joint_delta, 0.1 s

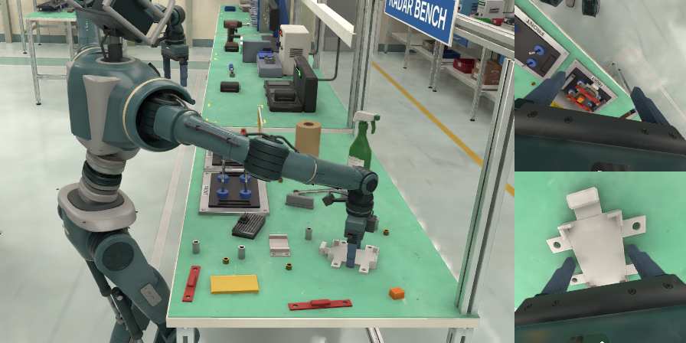R joints 76 72 -97 73 -88 69 -127, 439 -538 862, 0 0 -100, 79 61 0, 89. L joints -15 127 37 123 -51 84 -132, 328 256 1162, 0 0 -100, 0 100 0, 110. Torso joints 431. Base. Camera -500 -1425 1619, 53 75 -39, 83 -56 3

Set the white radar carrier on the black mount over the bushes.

R499499499499500498500460 L499501500499500500500500 B500500500
